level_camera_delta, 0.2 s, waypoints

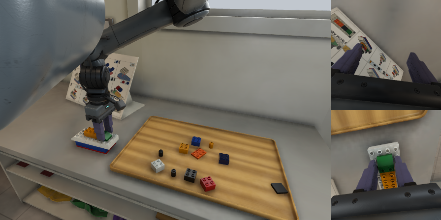R -206 382 529, 0 100 0, -31 0 -95, 37. L -392 242 752, 0 100 0, -99 0 -11, 94. Base. Camera 451, 1 47 88, 100 -2 0

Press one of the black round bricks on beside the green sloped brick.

R511479498500500500497 L500500500 B500500500
